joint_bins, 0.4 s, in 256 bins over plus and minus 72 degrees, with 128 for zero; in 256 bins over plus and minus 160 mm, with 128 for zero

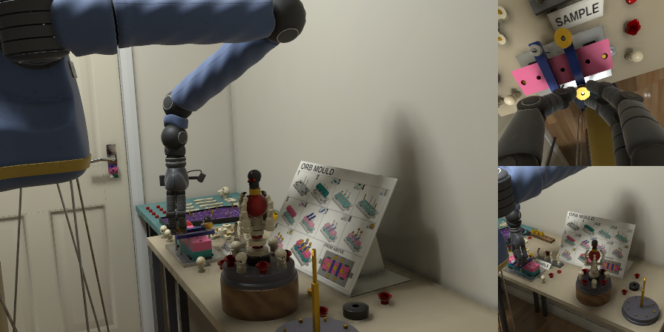R joints 94 4 -122 127 -62 -13 -41, 423 59 103, -2 -2 -100, -36 -93 3, 12, tips 0 -18 176, 15 17 177, -15 17 178. Torso joints 839. Base. Camera 53 -1442 505, 37 92 -15, 92 -38 -5

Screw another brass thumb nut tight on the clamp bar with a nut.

124 132 132 128 125 127 202 0 128 128 128 128 128 128 128 128 128 129 128 128 128
